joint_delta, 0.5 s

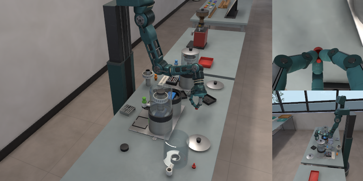R joints 11 14 95 -30 -81 -133, 480 -137 81, 0 -1 -100, -48 88 -1, 3, tips 0 -9 152, 10 6 152, -7 4 152. Torso joints 711. Base. Camera 632 -1422 1008, -35 77 -54, 92 38 -5

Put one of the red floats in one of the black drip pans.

R333384666444377589497t500509495i487493492m513493492 B500500500
